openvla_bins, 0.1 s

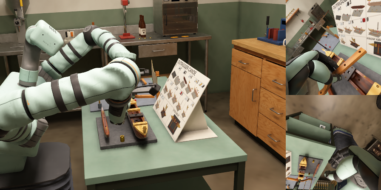R -50 36 859, 13 -13 98, -36 92 17, 20, tips 13 23 105, 20 55 105, 5 56 105. L -38 1 1343, 7 94 35, -3 35 -94, 10, tips 12 -28 105, 20 -50 106, 5 -51 105. Base. Camera 626, -5 -95 -32

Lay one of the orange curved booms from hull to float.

128 128 128 128 128 128 64 128 128 128 128 128 128 128 128 128 120 143 127 128 117 122 0 128 128 128 128 128 128 128 128 128 128 128 128
